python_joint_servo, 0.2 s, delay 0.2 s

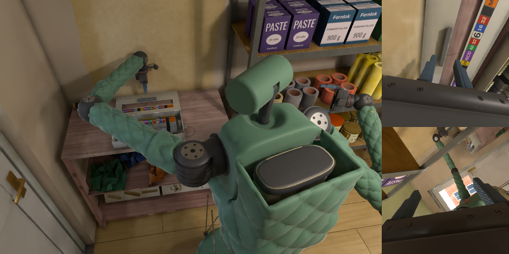R joints -48 29 68 134 -30 76 -132, 281 -517 272, 50 86 5, -31 23 -92, 110. L joints 88 36 -93 79 89 -85 -61, 926 213 111, 0 0 -100, -97 23 0, 36. Torso joints 692. Base. Camera -461 454 1139, 66 -26 -71, -38 -92 -2
right.servo_j([-0.830, 0.503, 1.195, 2.334, -0.521, 1.334, -2.310])
right.gripper.move(0.110)
left.servo_j([1.535, 0.623, -1.624, 1.372, 1.557, -1.486, -1.056])
left.gripper.move(0.036)
torso.move(0.692)
base.move(0.000, 0.000, 0.000)

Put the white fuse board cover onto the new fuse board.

right.servo_j([-0.829, 0.502, 1.191, 2.333, -0.524, 1.334, -2.312])
left.servo_j([1.506, 0.612, -1.655, 1.354, 1.541, -1.443, -1.069])
torso.move(0.694)
